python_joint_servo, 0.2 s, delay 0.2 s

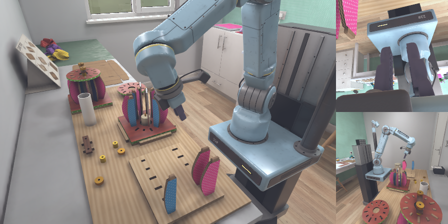R joints -21 18 -16 106 -23 96 -27, 430 64 234, -39 -1 -92, 1 -100 1, 18. Torso joints 447. Base. Camera 677 475 540, -38 -76 -53, -89 45 0
arm.servo_j([-0.370, 0.311, -0.280, 1.843, -0.399, 1.678, -0.469])
arm.gripper.move(0.018)
torso.move(0.447)
base.move(0.000, 0.000, 0.000)

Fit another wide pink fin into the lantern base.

arm.servo_j([-0.500, 0.355, -0.211, 1.913, -0.255, 1.515, -0.249])
